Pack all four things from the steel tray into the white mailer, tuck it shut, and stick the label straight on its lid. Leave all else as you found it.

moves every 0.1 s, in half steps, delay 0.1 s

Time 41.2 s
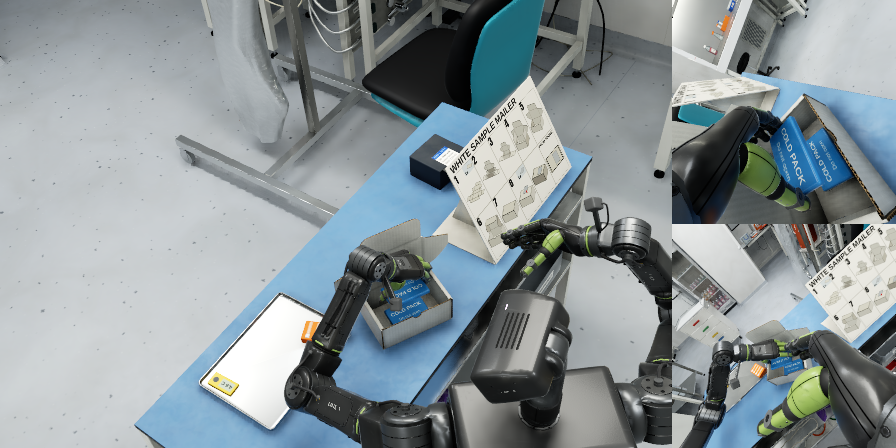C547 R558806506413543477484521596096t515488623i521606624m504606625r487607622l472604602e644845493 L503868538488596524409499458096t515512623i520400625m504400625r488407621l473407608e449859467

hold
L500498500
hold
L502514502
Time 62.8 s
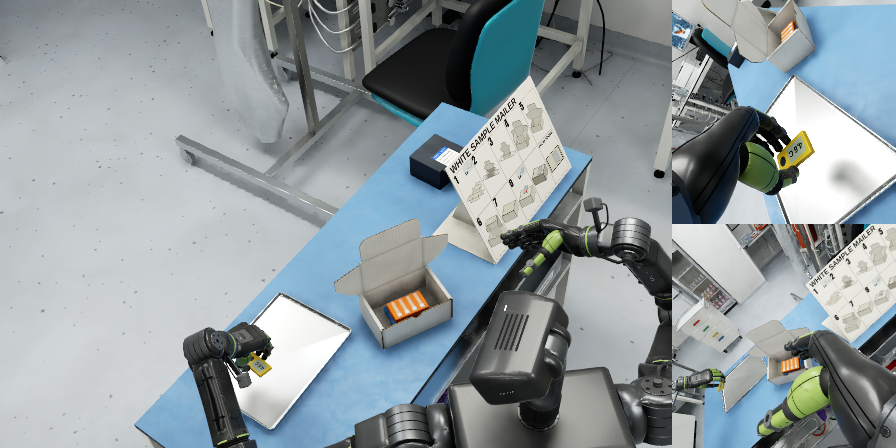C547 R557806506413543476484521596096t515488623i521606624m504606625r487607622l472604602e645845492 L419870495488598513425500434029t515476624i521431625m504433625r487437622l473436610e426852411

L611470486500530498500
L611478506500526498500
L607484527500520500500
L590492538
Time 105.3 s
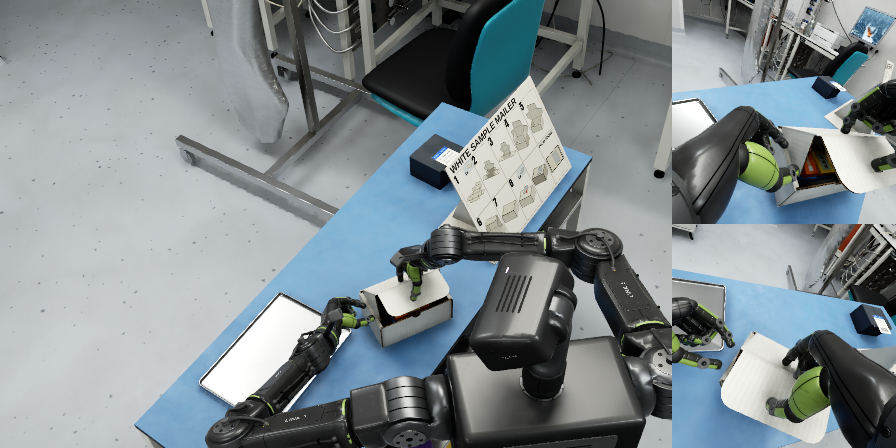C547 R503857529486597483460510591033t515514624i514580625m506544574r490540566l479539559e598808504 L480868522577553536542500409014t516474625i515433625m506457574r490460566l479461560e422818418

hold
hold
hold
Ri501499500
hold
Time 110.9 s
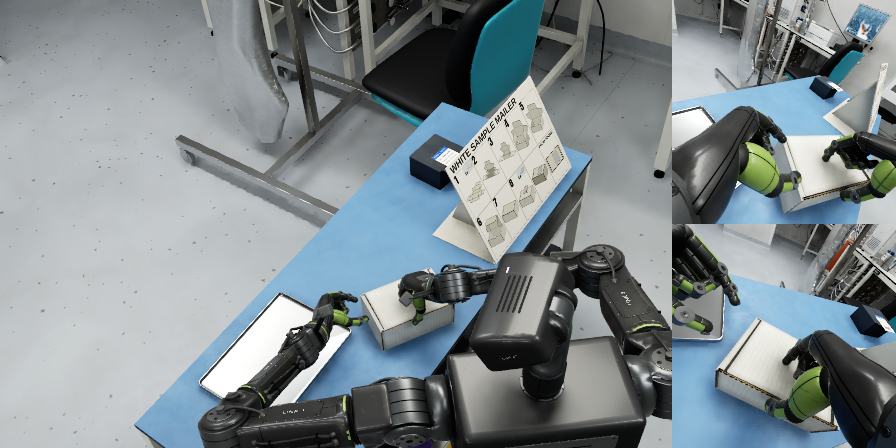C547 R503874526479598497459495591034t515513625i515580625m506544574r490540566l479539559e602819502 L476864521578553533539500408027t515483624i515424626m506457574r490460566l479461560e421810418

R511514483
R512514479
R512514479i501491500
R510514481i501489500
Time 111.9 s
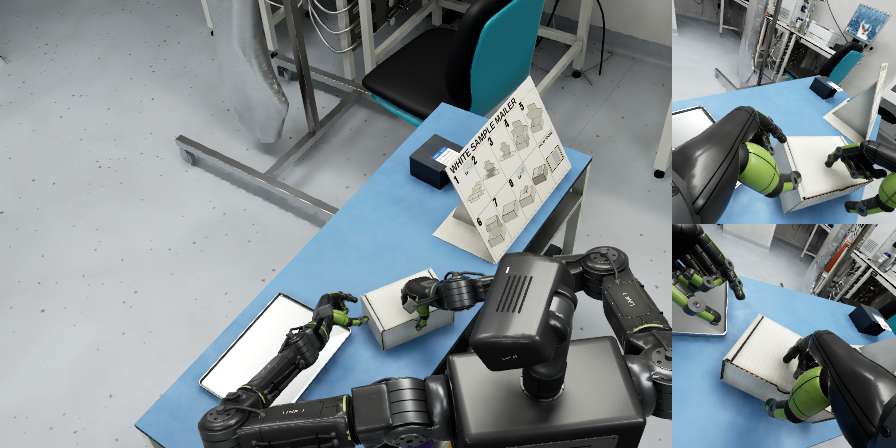C547 R505875522479598498459493591036t515513625i515584625m506544574r490540566l479539559e604820502 L476864521578553533539500408027t515483624i515424626m506457574r490460566l479461560e421810418

R505504492t500511500i500486500 L488494499509506509500
R505496492t500511500i500487500 L474492500518508517500t500499500i500502500
R503484494t500510500i500488500e494484505 L460492500526512524500t501492499i501508499m500500499r500500499l500500499
R502472498t500510500i501487500 L452490498533516529500t500499500i500502500m500499500r499500500l500500499
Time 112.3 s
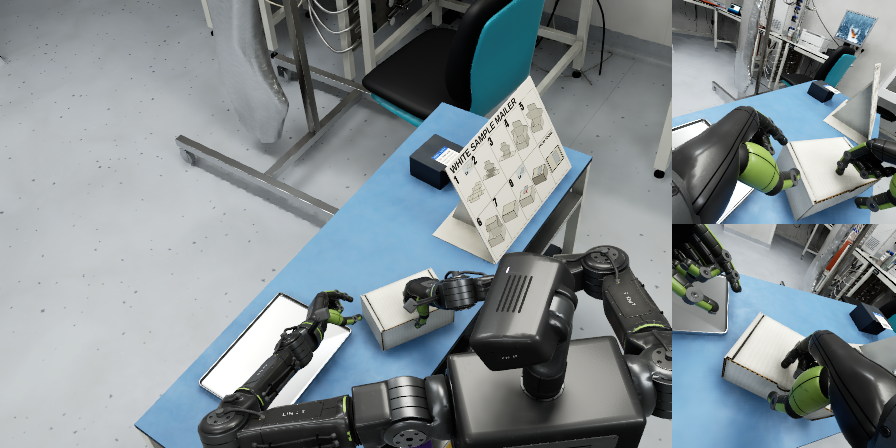C547 R506874521480598496459495591020t515523625i515573625m506544574r490540566l479539559e604819502 L472863521575557535534512407022t515479624i515428626m506457574r490460566l479461560e421810417

R504462496500502502500t500510500i501488500 L448488499535516531500t500492498i500508498m500500499r500500499
R511462491499506506500t500503499i500495499 L450488500535516531500t499502500i499498500m500500501r500500501l500500501
R521462484497512512500t501515495i502485495m500500498r500500498l500500498 L452488500535516531500
R532466479496518518500t500504499i500495499m501500500r500500499l500499500 L450488500535516531500t500504501
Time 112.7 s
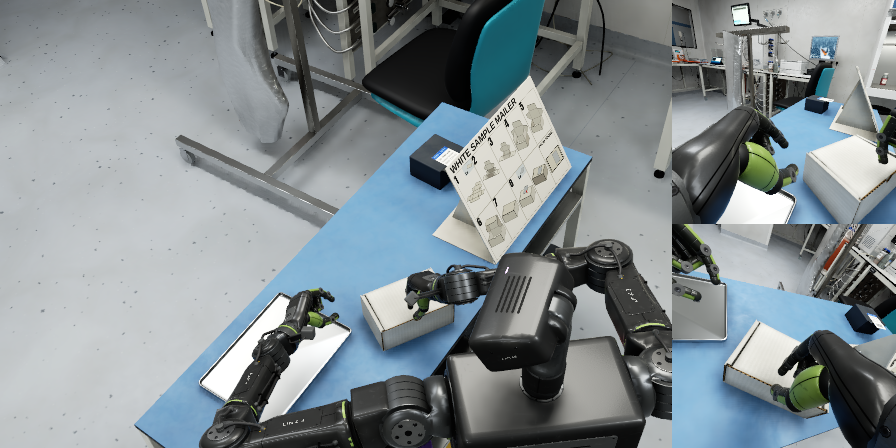C547 R507867520477597496462495592005t515533624i516561625m506544574r490540566l479539559e605816503 L460862522566563542517542411015t515475624i515432625m506457574r490460566l479461560e422814412

R538470473492522523500t501513496i502486496m500500498r500500498l500500499 L450488498535516531500
R541472468492524525500t502520491i504481490m500500497r500500497l500500498 L452488498535516531500e510536497
R541474466492524525500t500499501i500501501m500500501r500500501l500500501 L450490500533516531500e510538505
R541476466492526527500t501509497i502492497m500499500r500501500l501500500 L450490500533516531500e509534513
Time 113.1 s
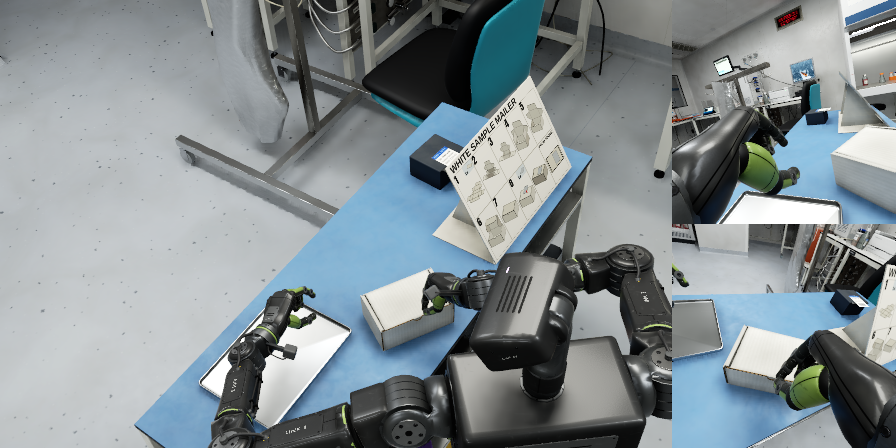C547 R514860515460591497479494598000t516541622i517551622m506544571r490540563l479539557e615819502 L448860523556565551493565424019t515477624i515430625m506457575r490460566l479461560e423820411

R541476468492526527500t500499501i500502501m500500502r500500502l500500502 L450490500535516531500
R541476468492524525500t501510497i501491497m500500499r500500499l500501499e537522485 L452492498533514529500
R534480473494520521500t500501500i499500500m500500501r500500501l500500501 L460492500526512524500
R524484480495514514500t501507498i501494498m500500498r500500498l501500498 L474492500520510516500
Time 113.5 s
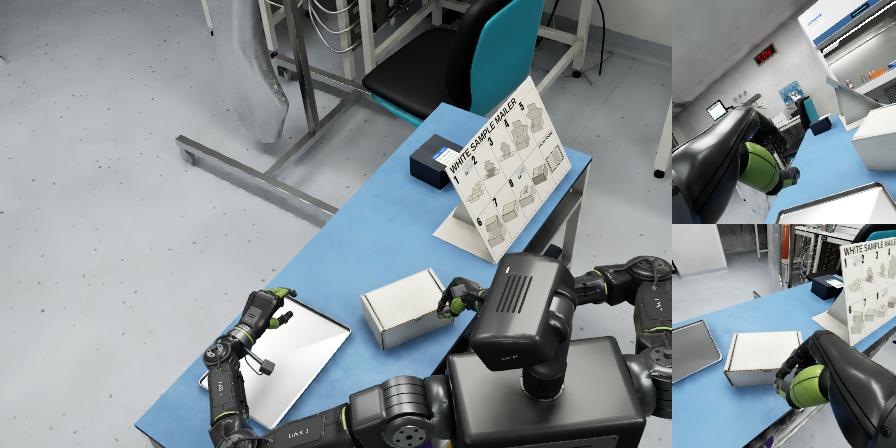C547 R522855508442582501499498600000t516541623i517552624m506543572r490540564l478539558e625825499 L436858523548563561470577444019t515477624i515430625m506457575r490460566l479461560e425826414

R513492489t500495502i499505502m500500502r500500502l500500501 L488496499511504509500
R506496495500502502500l500500501
Ri499504501
hold
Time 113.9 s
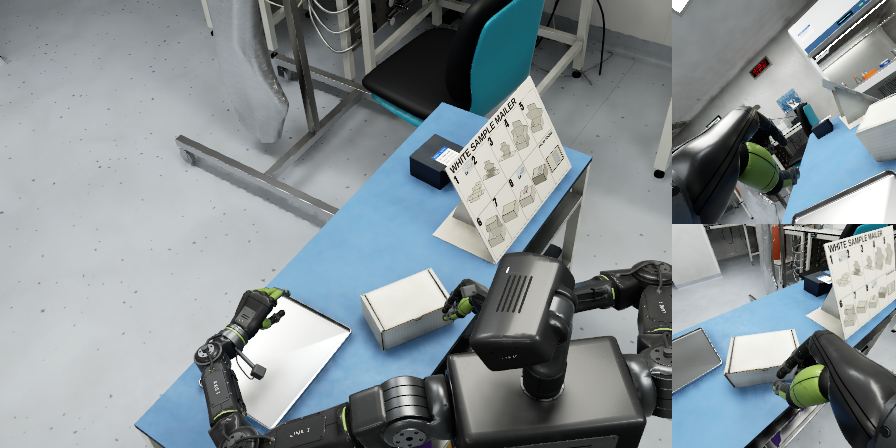C547 R524853506439579502504500600000t515538624i516556625m506543574r490540566l478539559e627827497 L433858524546562564463579450019t515477624i515430625m506457575r490460566l479461560e426829416

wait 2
R500500498 L502496498
L502494498
hold
L502496498
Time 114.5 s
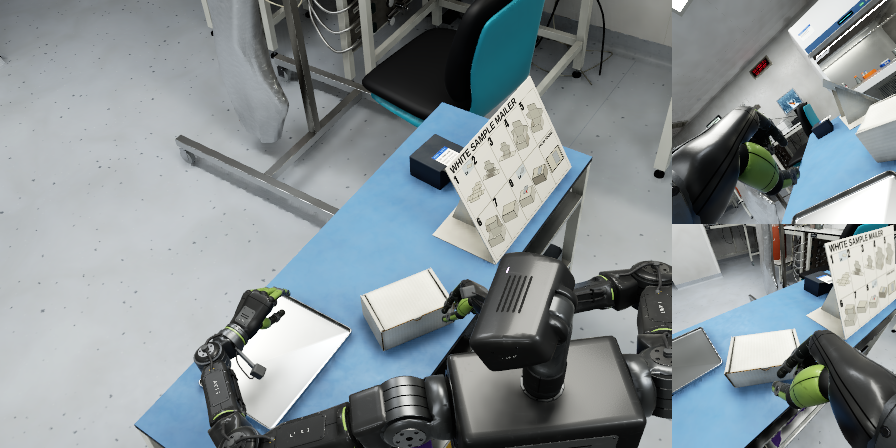C547 R524854506439579502504500600000t515537625i516557625m506543574r490540566l478539559e627827497 L433858524546562564464579450019t515477624i515430625m506457575r490460566l479461560e426829416

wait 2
B502498500
B506495500
B511489501
B517483501
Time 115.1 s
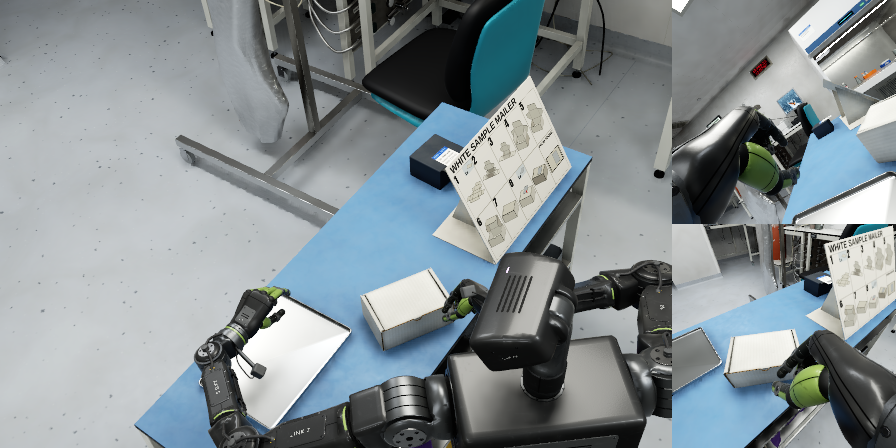C547 R524854507439579503504500600000t515537625i516557625m506543574r490540566l478539559e628827498 L434858524546561564464579450019t515477624i515430625m506457575r490460566l479461560e427828417

B522478502
B528473502
B532468502
B537464502
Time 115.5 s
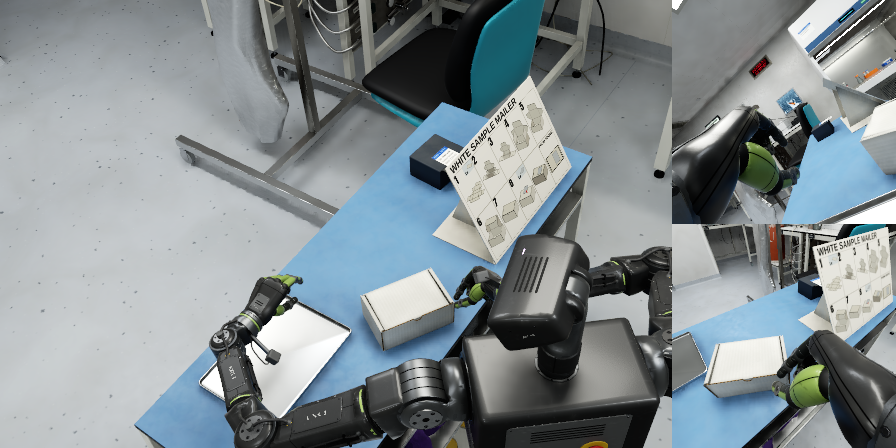C547 R532854517439579502503500600000t515537625i516557625m506543574r490540566l478539559e636827508 L442858534546561564464579450019t515477624i515430625m506457575r490460566l479461560e435828426

B540461502
B544458503
B546455503
B549453503
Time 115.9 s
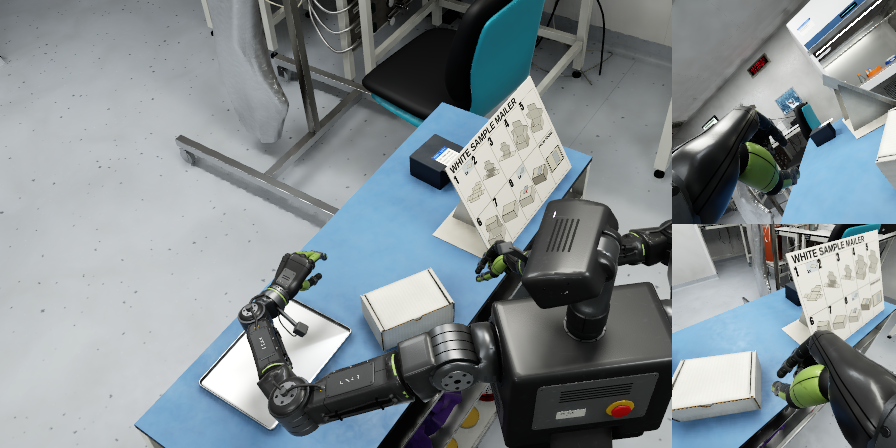C547 R547854535439579502502500600000t515537625i516557625m506543574r490540566l478539559e651827527 L457858551545562565464579450019t515477624i515430625m506457575r490460566l479461560e451828444

B550451503
B551450504
B551450504
B551451503
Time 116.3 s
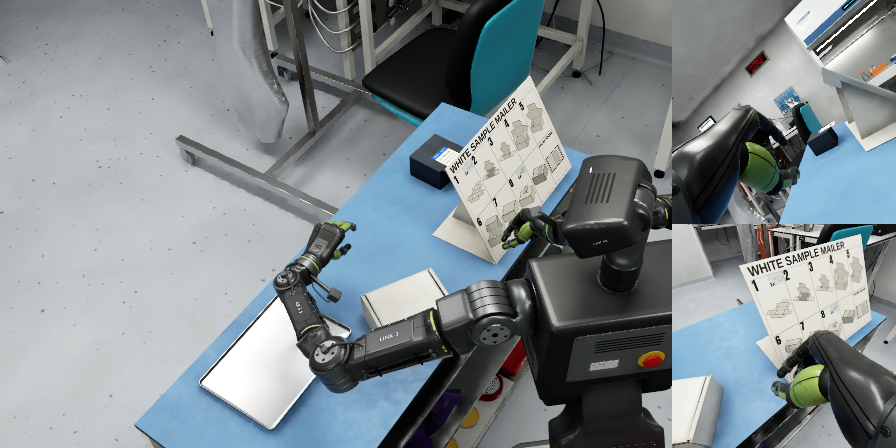C547 R565854558439579501501500600000t515537625i516557625m506543574r490540566l478539559e669827551 L475858574544562565465579449019t515477624i515430625m506457575r490460566l479461560e470829466

B550451503
B548453503
B546455503
B543458503
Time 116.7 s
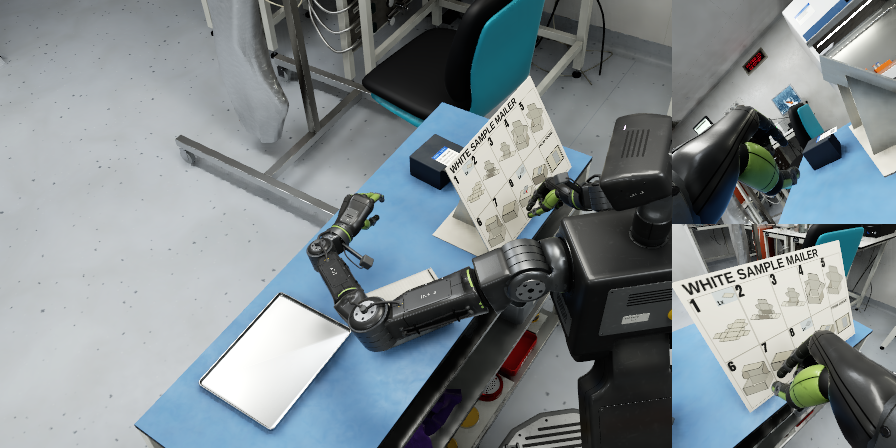C547 R583854582439579500500500600000t515537625i516557625m506543574r490540566l478539559e687827576 L492858596544562565465579449019t515477624i515430625m506457575r490460566l479461560e489829488

B540462503
B535466502
B531470502
B526474502
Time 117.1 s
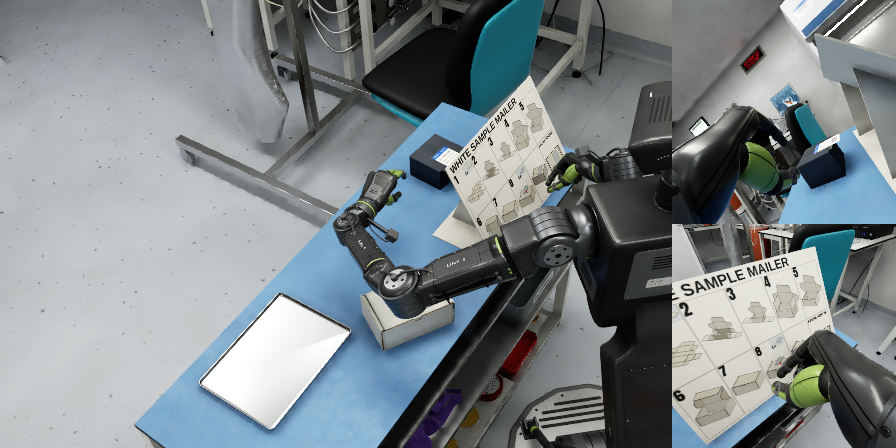C547 R596854598438579500500500600000t515537625i516557625m506543574r490540566l478539559e701828595 L505858612543562566466579449019t515477624i515430625m506457575r490460566l479461560e504828506

B521480501
B515485501
B510491501
hold
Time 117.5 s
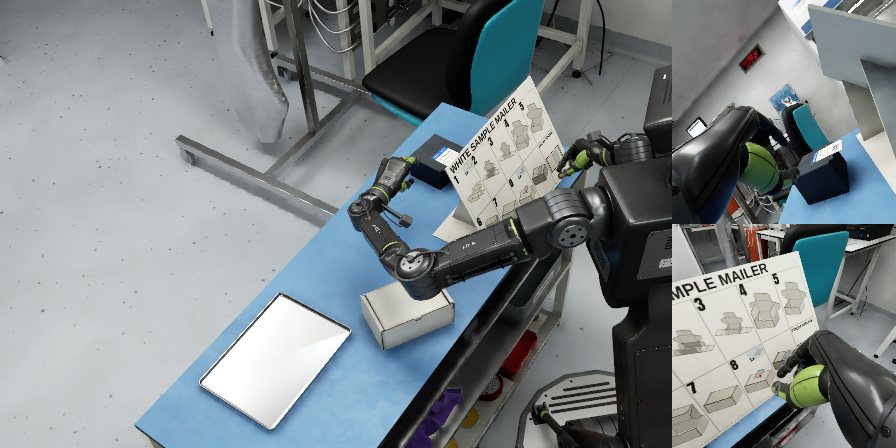C547 R606854611438579500499500600000t515537625i516557625m506543574r490540566l478539559e708828606 L515858624543562566466579449019t515477624i515430625m506457575r490460566l479461560e512828516

hold
hold
hold
hold
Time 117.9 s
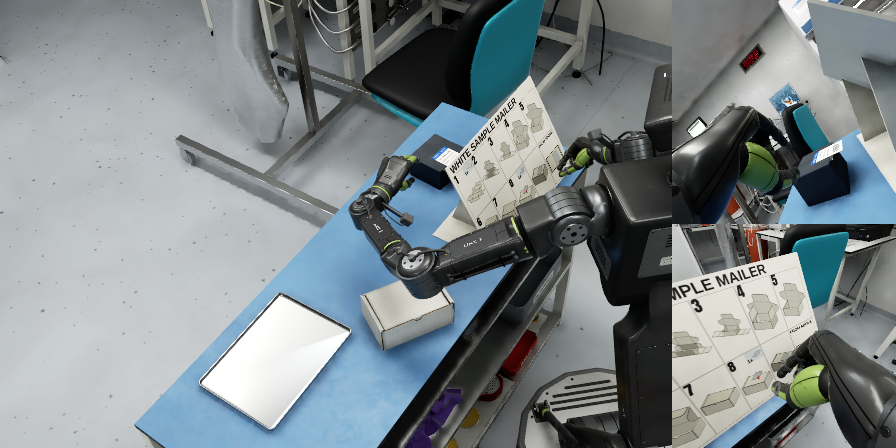C547 R606854611439579500499500600000t515537625i516557625m506543574r490540566l478539559e709828607 L515858625543562566466579449019t515477624i515430625m506457575r490460566l479461560e512828517

hold
hold
hold
hold
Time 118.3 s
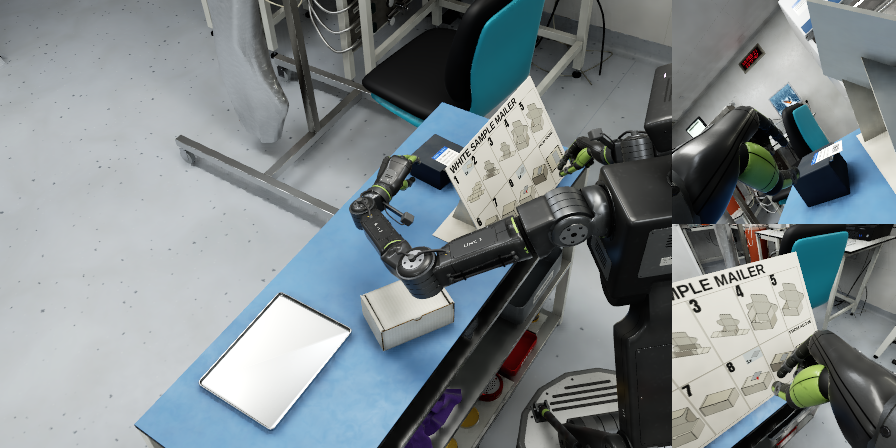C547 R606854612439579500499500600000t515537625i516557625m506543574r490540566l478539559e710827607 L515858625543562566466579449019t515477624i515430625m506457575r490460566l479461560e512828517

R502498498 L516508505t500496500i500502500m500500499r500500499l500500499
L533522515500502500500t501492499i501506499m500500497r500500497l500500498
L546534522t500499500i500500501m499500500r500500499l501500500
L553540527500502500500t500502500i500498500m500500501r500500501
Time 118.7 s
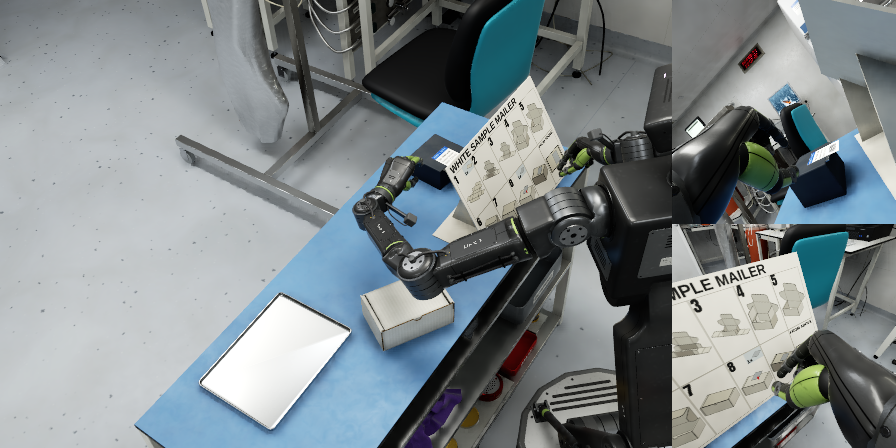C547 R606854612439579500499500600000t515537625i516557625m506543574r490540566l478539559e710827607 L518860627543562566466579449014t515474624i515432625m506457573r490460565l478461559e513831518

L555540529l500500501
L553534529t500502500
L549528528
L545524528
